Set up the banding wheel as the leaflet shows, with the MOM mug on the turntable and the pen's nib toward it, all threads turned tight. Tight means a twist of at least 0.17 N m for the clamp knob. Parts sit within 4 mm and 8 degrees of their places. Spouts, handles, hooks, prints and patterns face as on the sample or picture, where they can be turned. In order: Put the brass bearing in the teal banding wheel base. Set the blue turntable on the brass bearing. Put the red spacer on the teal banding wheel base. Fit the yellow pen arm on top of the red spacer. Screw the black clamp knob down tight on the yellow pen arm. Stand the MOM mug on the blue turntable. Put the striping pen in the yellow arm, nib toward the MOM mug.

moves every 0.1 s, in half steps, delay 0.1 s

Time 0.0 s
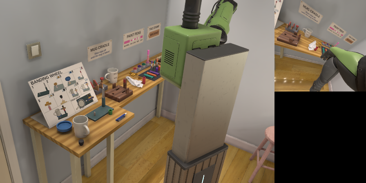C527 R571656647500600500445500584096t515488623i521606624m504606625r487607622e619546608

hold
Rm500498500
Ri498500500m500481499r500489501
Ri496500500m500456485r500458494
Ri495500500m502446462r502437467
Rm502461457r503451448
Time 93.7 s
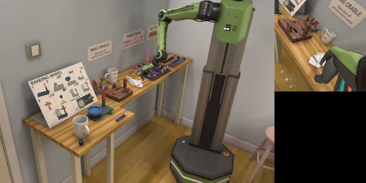C527 R526698699505600503404504528025t515519624i515574625m507543574r490540566e554586728

R452500577516516516500
R453500579513516514500
R453498579511516513500
R453498579508514512500
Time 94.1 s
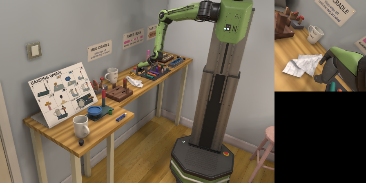C527 R515698716495599514408490539025t515519624i515574625m507543574r490540566e555587729

R453496579506512511500
R453494579503512509500
R456494576501510508500
R462494563499508504500
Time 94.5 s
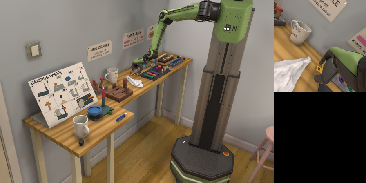C527 R505698733490598518413483547025t515519624i515574625m507543574r490540566e556588729

R472494548499504503500
R484496527499502503500
hold
hold
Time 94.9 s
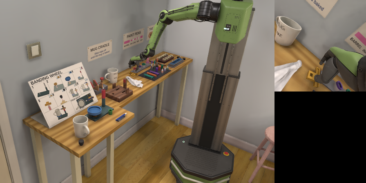C527 R500697742489598517415482550025t515519624i515574625m507543574r490540566e556588730

hold
hold
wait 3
R500512500492496494500
R499526503485490486500
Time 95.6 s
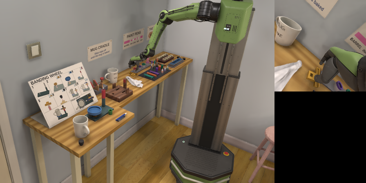C527 R500697742488598517415481549025t515519624i515574625m507543574r490540566e556588730

R499530504482486485500
R499528503482484485500
R498530501487484487500
R498534501491486492500
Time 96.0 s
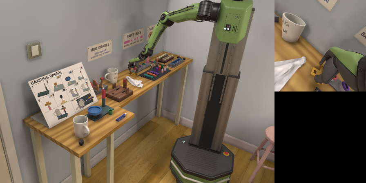C527 R500703742498600505410496543025t515519624i515574625m507543574r490540566e559592730

R499530498
R500524500498498501500
hold
R500504500
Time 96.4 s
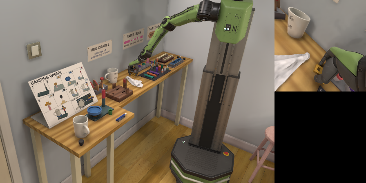C527 R500709742501600500407501537025t515519624i515574625m507543574r490540566e562600729

hold
R500500500
Rt500504500i500496500
Rt500505500i500495500
Ri500495500
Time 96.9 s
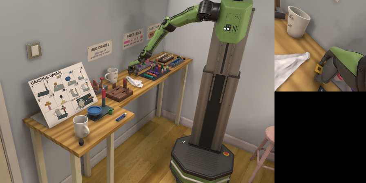C527 R500710742501600500407501537022t515521624i515573626m507543574r490540566e563600728

Rt500504500i500494500
Rt500503500i500494500
Rt500503500i500494500
Rt500504500i500493500
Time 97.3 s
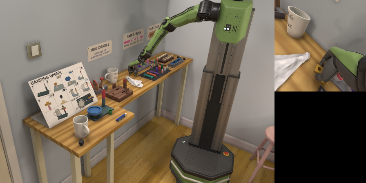C527 R500710742501600500407501537015t515526624i515567626m507543574r490540566e563600728

Rt500502500i500495499
Rt501510497i502487496m499500498r500500498
Rt501518494i503481493m500500497r500500497
Rt502522493i504479492m500500497r500500497
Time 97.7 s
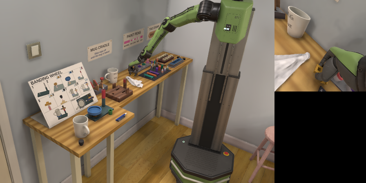C527 R500710742501600500407501537013t515526624i515564625m506543573r490540564e562600728

Rm500500497r500500497
R502496499m500500497r500500497
R499476498500502500500t502522493m500500497r500500497
R496456493502504499500m500500497r500501497
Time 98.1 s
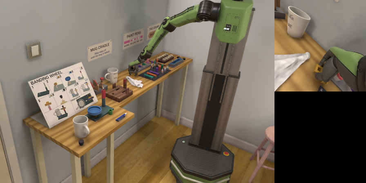C527 R500709742501600500407501538012t515527624i516564625m507544569r490540560e562600728

R487448467510500503500
R479450439516494509500m500500497r500501498
R477458427522494514500
R479468431522498520500m500501497r500501498
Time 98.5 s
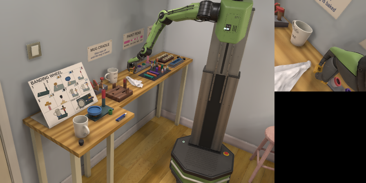C527 R496699733496600508407493536012t515527624i516564625m507544565r490541557e555588728

R481472437521504525500
R481470437519510525500
R480468435517516526500
R476464430515520526500
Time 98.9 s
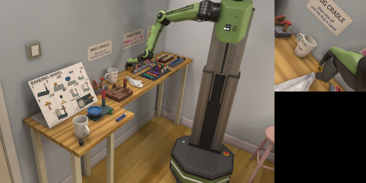C527 R492692720480595524412472538012t515527624i516564625m507545563r490542556e551589724

R474460424513524525500
R473456420510528522500
R470454419506532519500t503522494i502480493r499501500
R470450417503534514500
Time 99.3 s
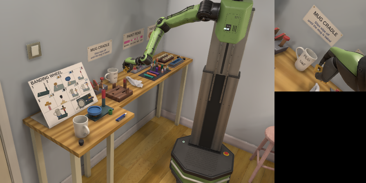C527 R486684704470588536426455550012t515527624i516564625m507545563r490542556e551599718

R468448412499534511500
R467446410494534506500
R465444410489532504500
R466444412485528501500
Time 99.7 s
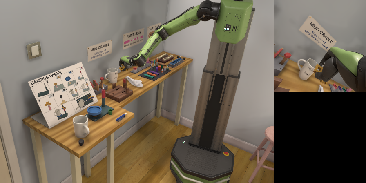C527 R479673686475587541444452568012t516527624i515564625m507545563r489543556e548610703

R466442412482522498500
R469444415480518498500
R474450422478514499500
R478458436480510498500
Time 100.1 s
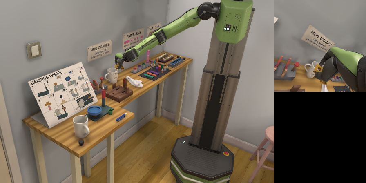C527 R472661667482593533456463582012t516527624i515564625m507545563r489543556e543612686

R485476463
R494492487496502499500
R500500500
hold
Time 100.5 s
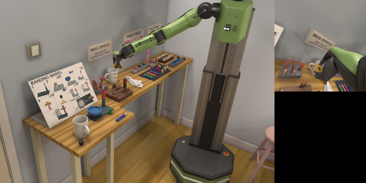C527 R470657660484595527459469586012t516527624i515564625m507545563r489543556e540611678

hold
hold
B502500502
B509500509
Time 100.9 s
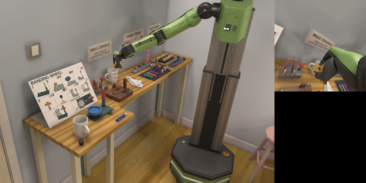C527 R470657660484595527459469586012t516527624i515564625m507545563r489543556e540611678

B520500519
R499500492 B531501530
B540501539
B548502547
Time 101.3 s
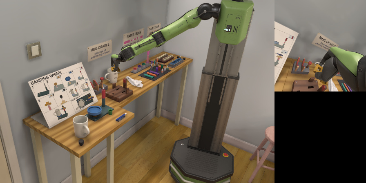C527 R467657639482595525453470583012t516527624i515564625m507545563r489543556e537611665

B555503552
B561503559
R503498497 B565504561
Rt501521493 B568504565
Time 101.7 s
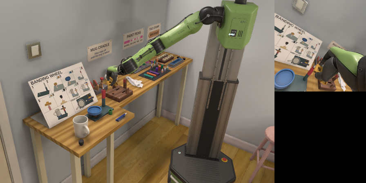C527 R468657586479595522440469574012t516527624i515564625m507545563r489543556e533611625

R503498495500498500500 B570504566
B569504564
B567504563
B563504559
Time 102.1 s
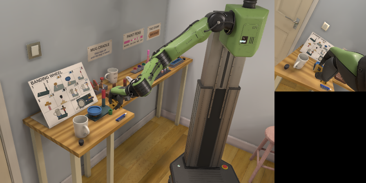C527 R480657522475595518426469560012t516527624i515564625m507545563r489543556e536611574

B557503554
R501498504 B550503548
B542502540
B533502530
